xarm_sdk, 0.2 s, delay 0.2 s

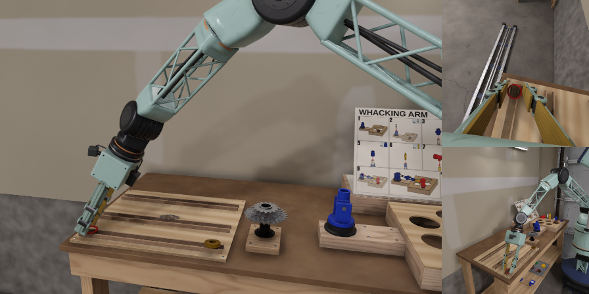R 340 1051 42, -4 50 -86, 100 8 0, 43. Base. Camera -468 508 519, 94 19 -27, 20 -98 1
arm.set_servo_cartesian([339.8, 1050.8, 42.4, 180.0, -30.3, 94.9])
arm.set_gripper_position(208)
base.move(0.0, 0.0, 0.0)

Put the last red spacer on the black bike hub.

arm.set_servo_cartesian([348.1, 1002.5, 81.5, 180.0, -30.1, 94.9])
arm.set_gripper_position(161)
